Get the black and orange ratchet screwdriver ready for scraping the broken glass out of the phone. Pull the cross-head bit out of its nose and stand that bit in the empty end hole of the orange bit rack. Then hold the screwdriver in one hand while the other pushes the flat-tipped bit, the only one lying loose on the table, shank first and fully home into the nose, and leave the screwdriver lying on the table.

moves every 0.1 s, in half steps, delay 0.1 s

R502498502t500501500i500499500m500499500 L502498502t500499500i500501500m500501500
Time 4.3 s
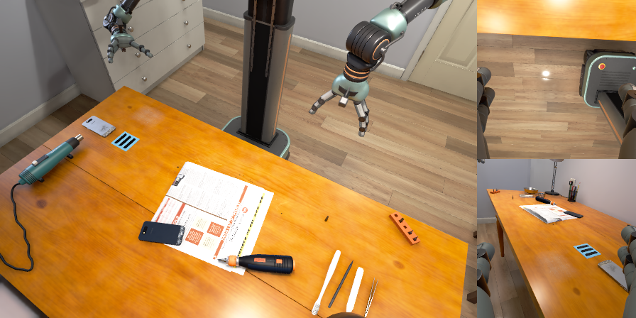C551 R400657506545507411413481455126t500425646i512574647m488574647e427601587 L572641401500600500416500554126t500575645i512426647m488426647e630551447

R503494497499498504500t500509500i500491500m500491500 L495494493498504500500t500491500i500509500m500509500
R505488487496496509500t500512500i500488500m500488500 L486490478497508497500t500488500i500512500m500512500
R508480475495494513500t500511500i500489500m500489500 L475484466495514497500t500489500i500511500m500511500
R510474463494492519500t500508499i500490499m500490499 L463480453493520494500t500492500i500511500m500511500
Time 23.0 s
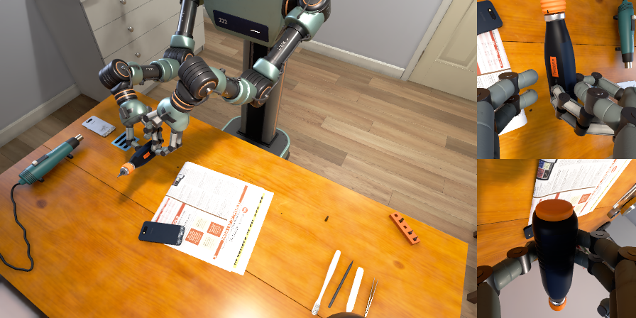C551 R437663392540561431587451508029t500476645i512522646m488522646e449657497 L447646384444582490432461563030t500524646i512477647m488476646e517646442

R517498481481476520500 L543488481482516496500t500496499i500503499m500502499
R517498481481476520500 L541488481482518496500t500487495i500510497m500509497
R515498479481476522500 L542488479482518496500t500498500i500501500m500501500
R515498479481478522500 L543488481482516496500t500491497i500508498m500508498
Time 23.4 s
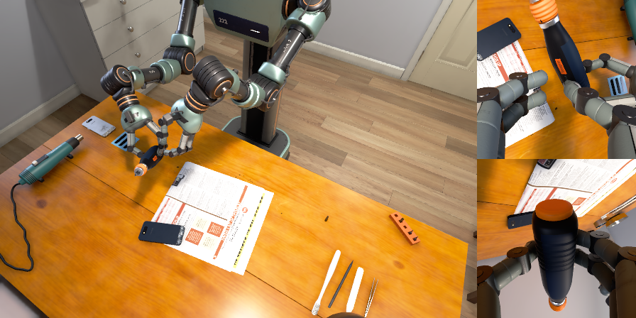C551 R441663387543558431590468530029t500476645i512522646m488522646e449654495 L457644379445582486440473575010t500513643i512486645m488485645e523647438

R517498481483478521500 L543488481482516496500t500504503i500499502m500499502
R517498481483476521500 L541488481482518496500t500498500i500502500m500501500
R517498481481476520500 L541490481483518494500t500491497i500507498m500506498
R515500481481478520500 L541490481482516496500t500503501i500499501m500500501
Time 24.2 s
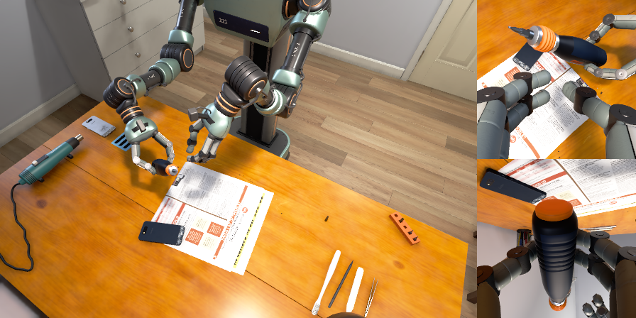C551 R448664377550554433577508563029t500476645i512522646m488522646e448647489 L475640369445581478461498592013t500516645i512486647m488486647e537648430

R515498481481478520500 L541488481482516496500
R515498481481478520500 L541488481482516496500
R516498483483478521500 L539488482482516496500
R514496483483478519500 L541488483482516496500
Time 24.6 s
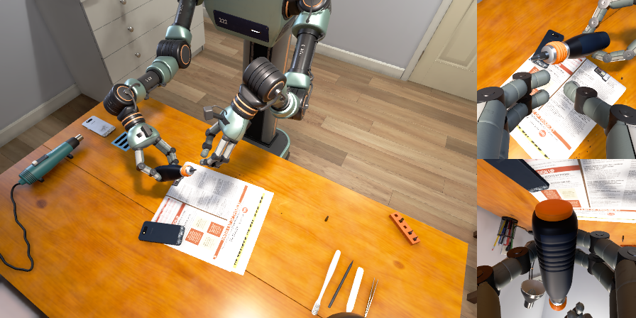C551 R451664372553554434562528573029t500476645i512522646m488522646e447640485 L484638364445579475473512596014t500516645i512485647m488485647e546648427

R511496486486482515500 L538490484484516496500
R506496491490488510500 L530490486486514497500
R505498497492492506500 L520492492490508498500
L511496498496504499500
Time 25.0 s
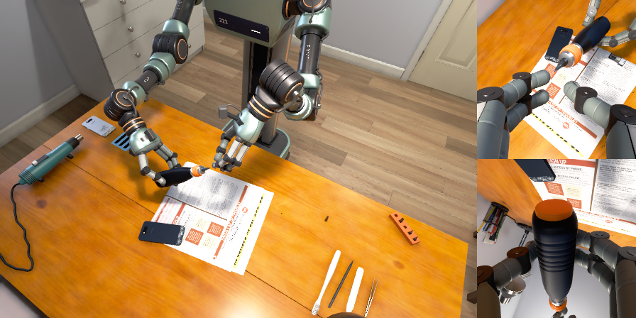C551 R453664369555553436551539577029t500476645i512522646m488522646e445634483 L491636361444578472483522596014t500516645i512485647m488485647e553647425

hold
hold
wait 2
L499496504
R501494506 L497496503
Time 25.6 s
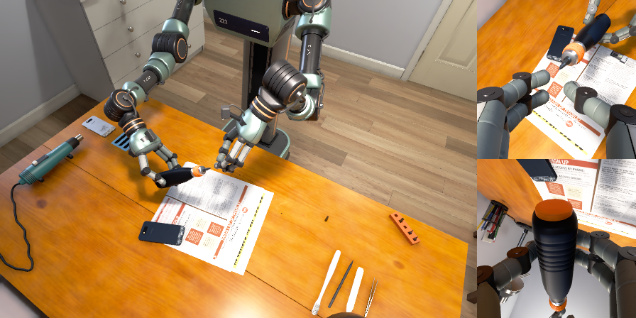C551 R453664369555553436551540576029t500476645i512522646m488522646e445634483 L491636360443578473484522596014t500516645i512485647m488485647e554647425

Rt500528488i500478492m500477491
hold
hold
L500498502503504503500
L500500502508508508500
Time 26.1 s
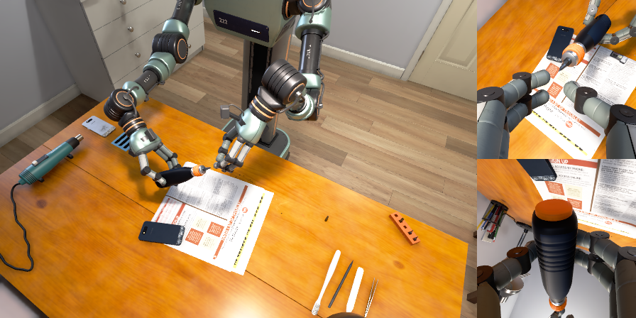C551 R453664369555553436551540576029t500476645i512522646m488522646e446634483 L491636360443578474485521597014t500516645i512485647m488485647e554646424

L500502498513512515500
L499502496516514520500
L499502496519516523500
L499502496521518523500
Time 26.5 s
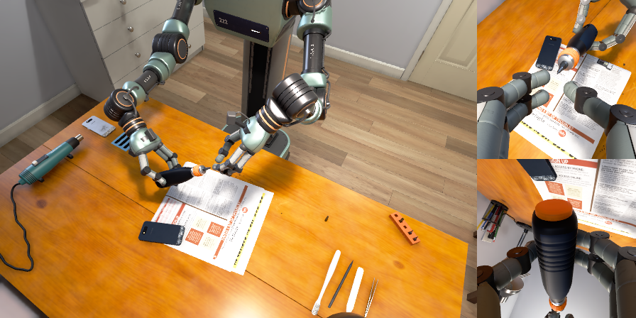C551 R453664369555553436551540576029t500476645i512522646m488522646e446634483 L490637359431571490493507599014t500516645i512485647m488485647e559644422

L499504496521520523500
L497504497520518521500
L496504499516514518500
L494506501511510515500
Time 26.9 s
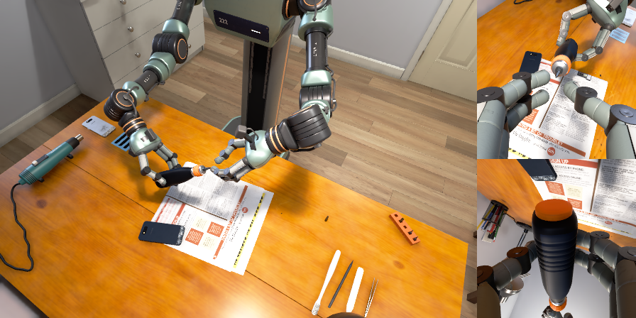C551 R453664369555553436551540576029t500476645i512522646m488522646e446634483 L490638359420559510506492599014t500516645i512485647m488485647e560640420

L485510505506506508500
L475516511
L473518512
L477516509
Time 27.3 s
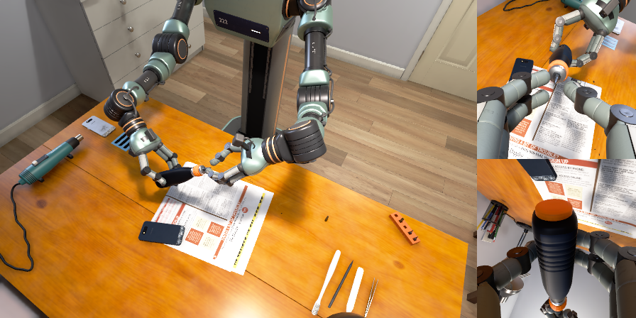C551 R453664369555553436551540576029t500476645i512522646m488522646e446634483 L484642360419556514510489599014t500516645i512485647m488485647e558641420

L488508506
hold
L499498504
hold
hold
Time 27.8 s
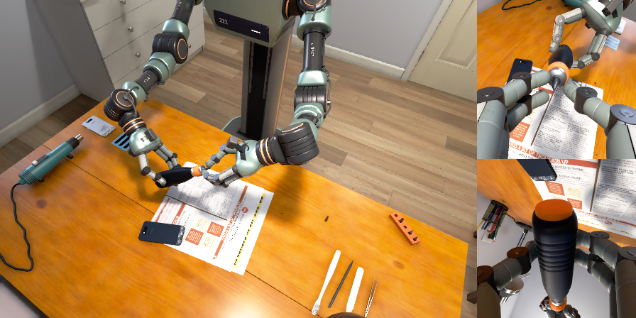C551 R453664369555553436551540576029t500476645i512522646m488522646e446634483 L483643360419556514509489599014t500516645i512485647m488485647e557641421

hold
Lt500496500i500505500m500504500
Lt500495500m500505500
Lt500495500i500506500m500505500
Lt500495500i500506500m500505500
Lt500495500i500503500m500505500
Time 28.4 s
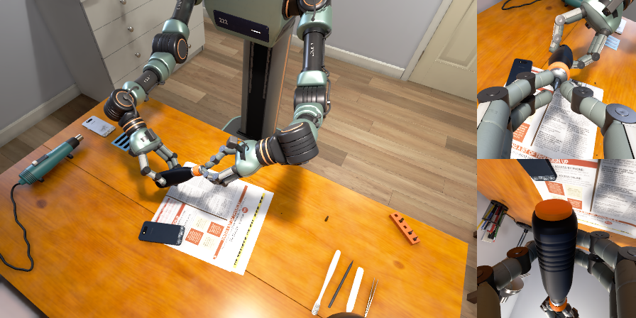C551 R453664369555553436551540577029t500476645i512522646m488522646e446634483 L483643360419556514509489599004t500511645i512490647m488490647e557641421

Lt500501500i500500499m500505500
L497498503t500496498i500506498m500503499
Lt500495497i500508497m500502498
Lt500494498
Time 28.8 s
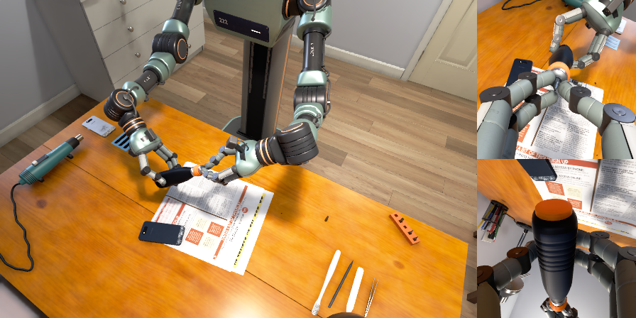C551 R453664369555553436551540576029t500476645i512522646m488522646e446634483 L483643360419556514509489599000t500510645i512491647m488495645e557641421

Lt500494498m500501499
hold
Lt500493497m500501500
Li500508497
Lt500494498i500506498
Lt500498499i500502499
Lt500501500i500499500m500499500
Lt500503500i500498500m500497500
Lt500504500i500497500m500495500
Lt500504500i500496500m500495500
Li500496500
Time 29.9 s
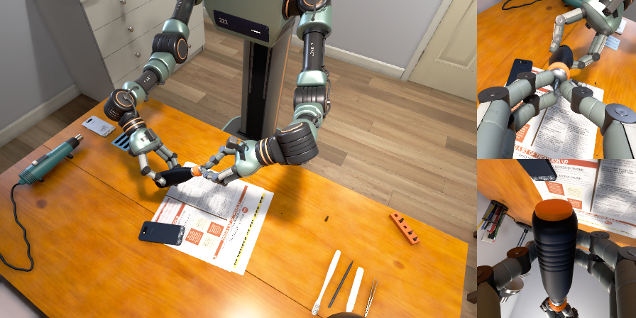C551 R453664369555553436551540576029t500476645i512522646m488522646e446634483 L483643360419556514509489599006t500513646i512488647m488492645e557641421

Li500496500
hold
L503496503i500499500m500498501
Lt500495500i500505500m500500502
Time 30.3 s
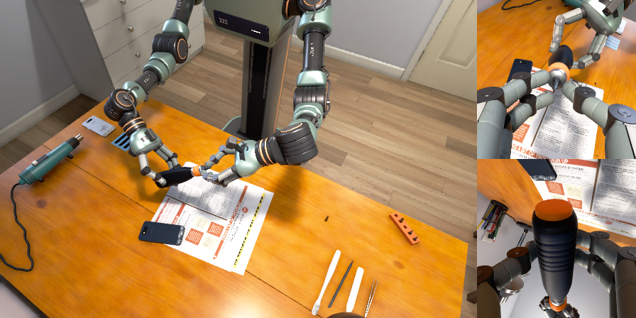C551 R453664369555553436551540576029t500476645i512522646m488522646e446634483 L483643360419556514509489599010t500515646i512485647m488491645e557641421

L503496503i500506500m500501502
Lt500495500i500506500m500503501
Lt500495500i500506500m500505500
Rm500476490 Lt500497500m500503500
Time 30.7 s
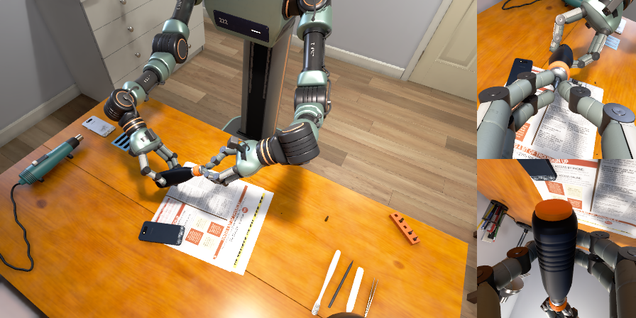C551 R453664369555553436551540576029t500476645i512522646m488522646e446634483 L484643360419556514509489599001t500509646i512490648m488492647e557641421

Lt500492496i500507496m500506497
Lt500485491i500513493m500511494
Lt500480488i500518490m500514492
Lt500485492i500516492m500510495
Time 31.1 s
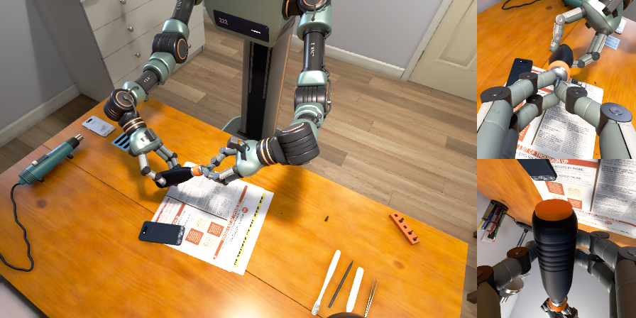C551 R453664369555553436551540576029t500476645i512522646m488522646e446634483 L484643360419556514509489599000t500505643i512492647m488499644e557641421

Lt500492496i500512495m500504498
Lt500495498i500510496m500501500
L502496502
Lm500502499
L501496504
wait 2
L502494502
L503494503
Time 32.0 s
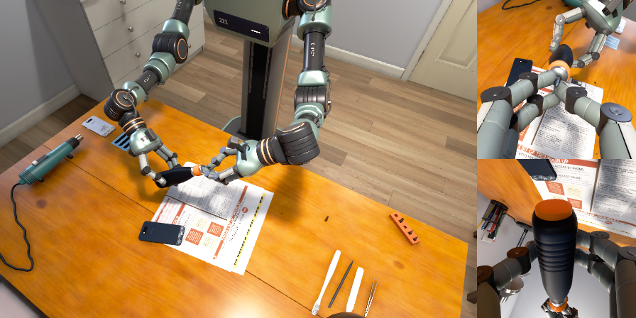C551 R453664369555553436551540576029t500476645i512522646m488522646e446634483 L484643360419556514509489599000t500506644i512491647m488498644e557641421

hold
Lt500491496i500512495m500505498
Lt500489495i500514494m500506497
Lt500487494i500515493m500508497
Lt500485492i500518491m500510495
L502494502t500483490i500519490m500511494
hold
L503494503t500483490i500520489
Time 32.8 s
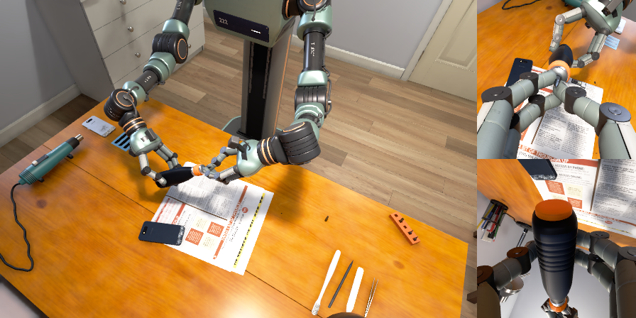C551 R453664369555553436551540576029t500476645i512522646m488522646e446634483 L484643360419556514509489599000t500505644i512492647m488500644e557641421

hold
Lt500483491i500520490
Lt500487492i500507497m500510495
R501496504500500500500 Lt500485491i500507497m500512494
hold
